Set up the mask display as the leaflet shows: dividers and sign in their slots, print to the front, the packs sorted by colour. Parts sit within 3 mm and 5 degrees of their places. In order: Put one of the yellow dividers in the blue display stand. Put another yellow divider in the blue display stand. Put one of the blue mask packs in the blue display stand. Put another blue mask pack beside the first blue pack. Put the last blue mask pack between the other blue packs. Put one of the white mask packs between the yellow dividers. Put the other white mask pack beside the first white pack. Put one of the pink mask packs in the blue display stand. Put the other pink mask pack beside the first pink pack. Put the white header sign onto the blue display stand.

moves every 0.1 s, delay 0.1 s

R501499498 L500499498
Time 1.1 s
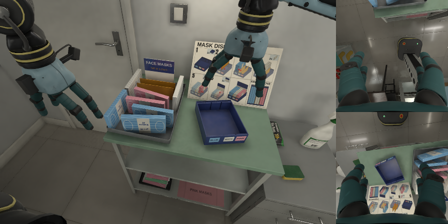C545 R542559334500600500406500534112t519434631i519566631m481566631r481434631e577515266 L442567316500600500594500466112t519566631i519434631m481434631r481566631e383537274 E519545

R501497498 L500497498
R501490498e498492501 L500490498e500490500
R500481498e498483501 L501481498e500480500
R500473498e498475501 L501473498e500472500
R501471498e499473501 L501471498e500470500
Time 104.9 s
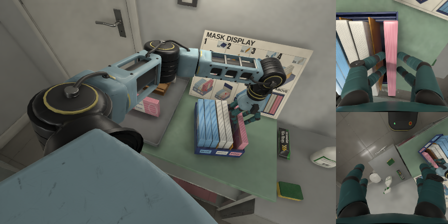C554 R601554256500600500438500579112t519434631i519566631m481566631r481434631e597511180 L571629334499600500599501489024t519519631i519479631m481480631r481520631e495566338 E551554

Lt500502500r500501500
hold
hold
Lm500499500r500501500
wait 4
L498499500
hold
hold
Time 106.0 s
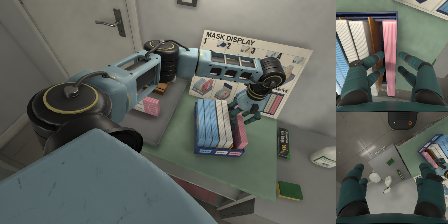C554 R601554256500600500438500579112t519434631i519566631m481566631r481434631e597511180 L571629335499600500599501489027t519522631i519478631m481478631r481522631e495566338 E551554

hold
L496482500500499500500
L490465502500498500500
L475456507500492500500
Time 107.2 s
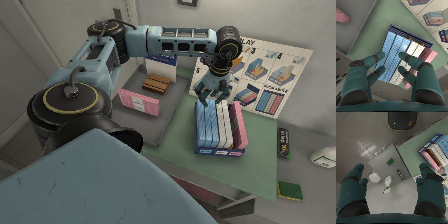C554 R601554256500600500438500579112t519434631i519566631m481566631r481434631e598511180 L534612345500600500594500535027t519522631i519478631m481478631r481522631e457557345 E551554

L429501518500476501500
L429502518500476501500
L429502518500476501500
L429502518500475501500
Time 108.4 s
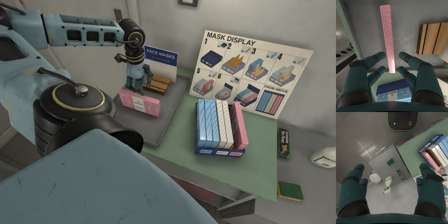C554 R601554256500600500438500579112t519434631i519566631m481566631r481434631e598511181 L472617363500600500544500590027t519522631i519478631m481478631r481522631e414537321 E551554

hold
hold
L498500499501499500500
hold
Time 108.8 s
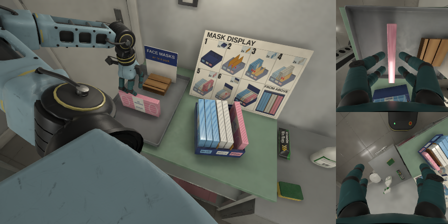C554 R601554256500600500438500579112t519434631i519566631m481566631r481434631e598511180 L465619365500600499538501593027t519522631i519478631m481478631r481522631e413535318 E551554

hold
hold
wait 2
L501499498
hold
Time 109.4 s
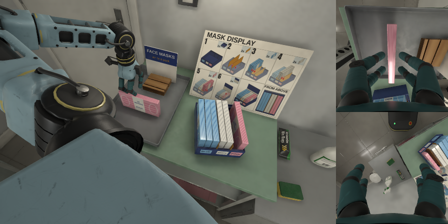C554 R601554256500600500438500579112t519434631i519566631m481566631r481434631e598511180 L465620365500600500537500593027t519522631i519478631m481478631r481522631e412535318 E551554

hold
hold
L500509499
L500519499
L500525499
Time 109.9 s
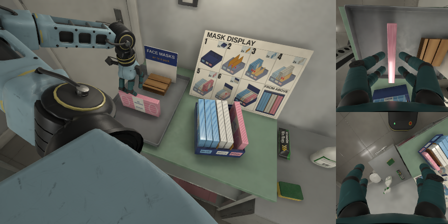C554 R601554256500600500438500579112t519434631i519566631m481566631r481434631e598511181 L465621365500600500537500593027t519522631i519478631m481478631r481522631e413535319 E551554

L500525498
L500517498
hold
hold
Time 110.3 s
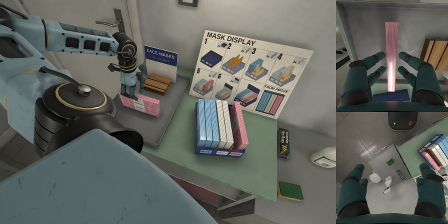C554 R601554256500600500438500579112t519434631i519566631m481566631r481434631e598511180 L466628365500600500537500593027t519522631i519478631m481478631r481522631e414536321 E551554

Lt500496500i500504500m500504500r500496500
hold
Lt500496500
Lt500496500i500504500m500504500r500496500
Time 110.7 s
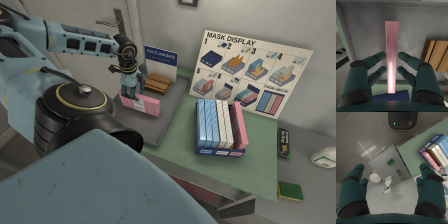C554 R601554256500600500438500579112t519434631i519566631m481566631r481434631e598511181 L466629365500600500537500593021t519518631i519481631m481481631r481519631e414537321 E551554

Lt500496500i500504500m500504500r500496500
Lt500501500i500499500m500499500
Lt500498499i500504499m500504499r500497499
Lt500493497i500511496m500510496r500491496
Lt500489496i500517494m500517494r500485494
Lr500485494
hold
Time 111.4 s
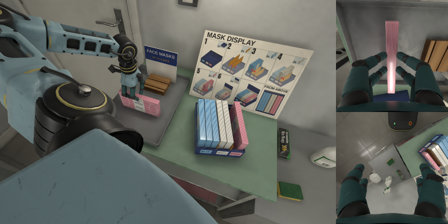C554 R601554256500600500438500579112t519434631i519566631m481566631r481434631e598511180 L466629365500600500537500593017t519516630i519483631m481483631r481516630e414536321 E551554

hold
L499480499
L502460498500501500500e492495489
L512446495500505500500e492498490
L525443491500511500500
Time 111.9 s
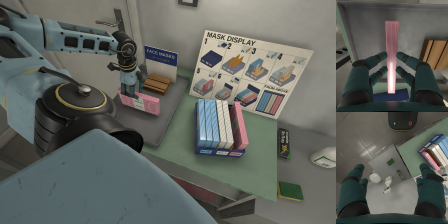C554 R601554256500600500438500579112t519434631i519566631m481566631r481434631e598511180 L466624365500600500537500593017t519516630i519483631m481483631r481516630e413536319 E551554

L540450487500517500500
L553459484500521500500
L562468481500524500500
L566475480500526500500
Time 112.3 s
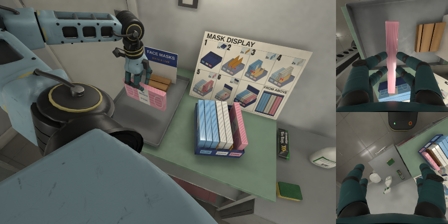C554 R602555256500600500438500579112t519434631i519566631m481566631r481434631e599511181 L476609362500600500550500586017t519516630i519483631m481483631r481516630e414538320 E551554

L568480479499526500500
L569483478499526500500
L569485478500525500500
L570487478500525499500
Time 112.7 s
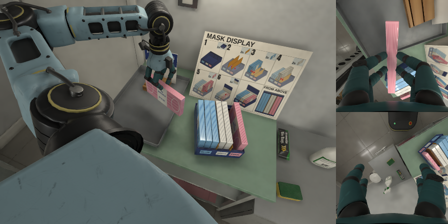C554 R601555256500600500438500579112t519434631i519566631m481566631r481434631e598511180 L497602356499600500573501569017t519516630i519483631m481483631r481516630e424544332 E551554

L570488478500525499500
L570489477500526499500
L569490477500526499500
L569491477500526499500
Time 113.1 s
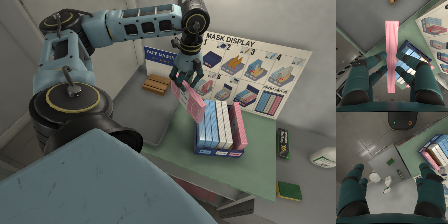C554 R601555256500600500438500579112t519434631i519566631m481566631r481434631e598511180 L519598349499600500589501546017t519516630i519483631m481483631r481516630e443552342 E551554

L569493478500525499500
L570494478501525499500e574506503
L570498478501525499500e573503497
L568502478501525499500e569501492
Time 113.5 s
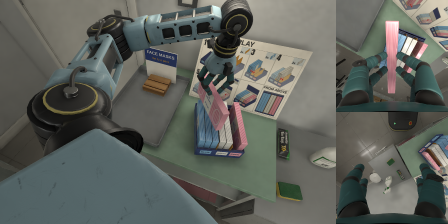C554 R601555256500600500438500579112t519434631i519566631m481566631r481434631e598511180 L541596343499600499598501520017t519516630i519483631m481483631r481516630e466557346 E551554

L559512481501521499500
L547520484501516499500
L529518490501510499500
L514511495
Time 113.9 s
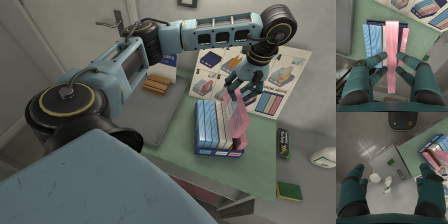C554 R601555256500600500438500579112t519434631i519566631m481566631r481434631e597511180 L560599336499600500600501495017t519516630i519483631m481483631r481516630e486557343 E551554

hold
hold
L499500500500500499500
hold
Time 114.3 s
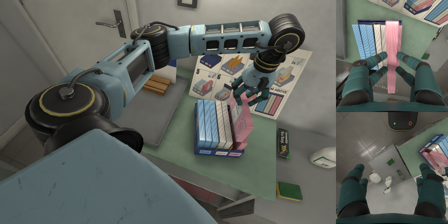C554 R601555256500600500438500579112t519434631i519566631m481566631r481434631e598511180 L565601335499600500600501491017t519516630i519483631m481483631r481516630e489558342 E551554

hold
L499503499
L499506499
L499510499
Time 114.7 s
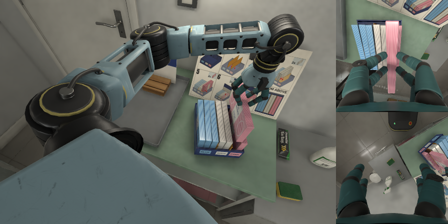C554 R601555256500600500438500579112t519434631i519566631m481566631r481434631e598511180 L565602335500600500600500491017t519516630i519483631m481483631r481516630e489558342 E551554

L499514499
L499524499
L499534499
L499543499
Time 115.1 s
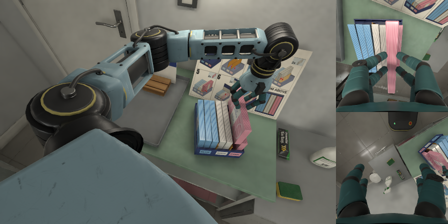C554 R601555256500600500438500579112t519434631i519566631m481566631r481434631e598511180 L565609335500600500600500491017t519516630i519483631m481483631r481516630e488561341 E551554

L499546499500500500500
L499541499
L498534499500500500500
L498521499
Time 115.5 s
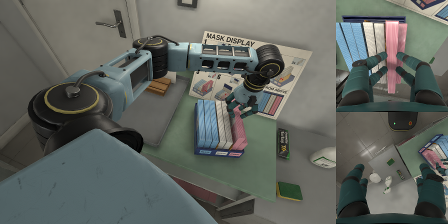C554 R601555256500600500438500579112t519434631i519566631m481566631r481434631e598511180 L565621335499600500600501491017t519516630i519483631m481483631r481516630e488565340 E551554

L499511499
hold
hold
hold
